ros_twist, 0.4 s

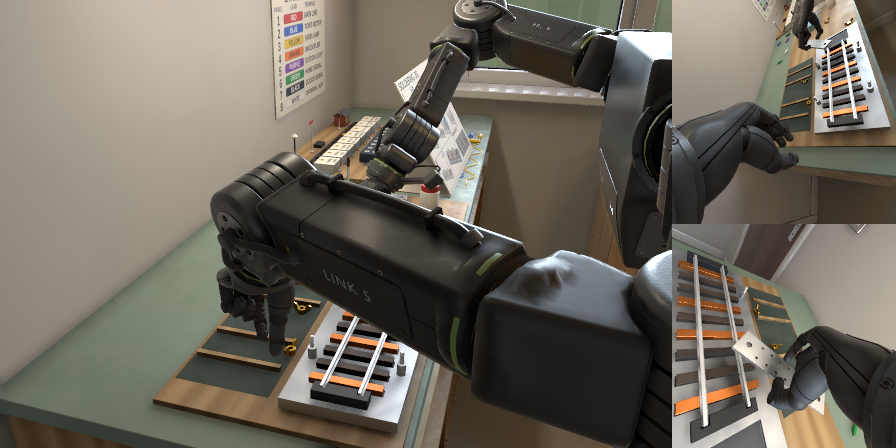R 462 -56 93, 1 3 -100, 73 68 2, 15, tips 14 20 91, 15 58 92, 6 37 53, -8 35 47, -18 35 43. L 453 301 173, 0 0 -100, -58 82 1, 16, tips 13 -25 105, 20 -53 105, 5 -53 105, -9 -34 55, -18 -33 50. Base. Camera 248 750 514, 27 -87 -41, -96 -30 0

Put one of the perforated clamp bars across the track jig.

right_twist: {linear: {x: -0.086, y: 0.063, z: 0.009}, angular: {x: -0.06, y: -0.02, z: 1.15}}
right_gripper: {position: 0.000}
right_thumb: {thumb_x: 0.000, thumb_y: 0.000, thumb_z: 0.000}
right_index: {index_x: 0.000, index_y: 0.000, index_z: 0.000}
right_middle: {middle_x: 0.000, middle_y: 0.000, middle_z: 0.000}
right_ring: {ring_x: 0.000, ring_y: 0.000, ring_z: 0.000}
right_little: {little_x: 0.000, little_y: 0.000, little_z: 0.000}
left_twist: {linear: {x: 0.000, y: 0.000, z: 0.000}, angular: {x: 0.00, y: 0.00, z: 0.00}}
left_gripper: {position: 0.016}
left_thumb: {thumb_x: 0.000, thumb_y: 0.000, thumb_z: 0.000}
left_index: {index_x: 0.000, index_y: 0.000, index_z: 0.000}
left_middle: {middle_x: 0.000, middle_y: 0.000, middle_z: 0.000}
left_ring: {ring_x: 0.000, ring_y: 0.000, ring_z: 0.000}
left_little: {little_x: 0.000, little_y: 0.000, little_z: 0.000}
cmd_vel: {linear: {x: 0.000, y: 0.000}, angular: {z: 0.000}}
